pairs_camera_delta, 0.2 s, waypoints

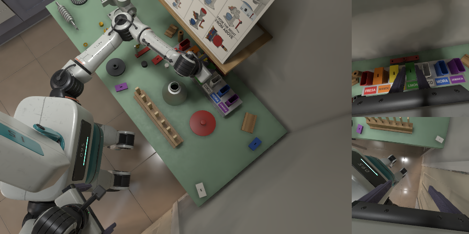R -232 272 691, 0 23 97, 59 78 -18, 128. L 148 -218 1025, 46 -15 88, 61 77 -18, 31. Camera 1063, 0 -23 -97

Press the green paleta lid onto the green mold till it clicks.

R: position x=+0 y=+0 z=+0 rotation rx=+0.0 ry=+0.0 rz=+0.1 | L: position x=+0 y=+1 z=+5 rotation rx=-0.1 ry=+0.0 rz=+0.1 grip=-9
